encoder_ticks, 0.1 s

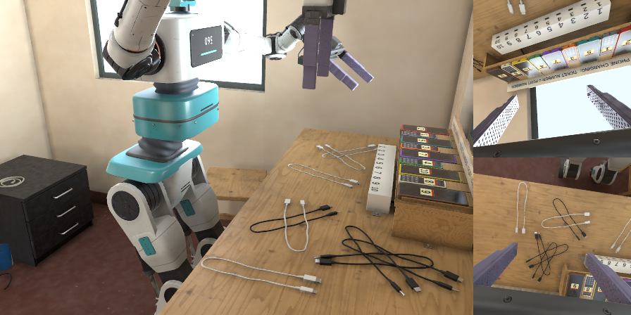R joints 134 31 -118 75 -54 98 -143, 500 -223 398, 0 0 -100, 0 100 0, 128. L joints 63 64 -50 129 50 -70 49, 550 223 308, 79 -20 -58, 23 97 -1, 128. Torso joints 354. Base. Camera 663 -1071 557, -35 86 -37, 93 37 0
3571,2403,711,2897,1428,3166,419,128,2762,2772,1474,3515,2619,1250,2601,128,354,0,0,2048

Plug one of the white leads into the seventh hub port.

3570,2404,711,2899,1428,3164,420,128,2727,2774,1523,3526,2693,1111,2708,128,355,0,0,2048
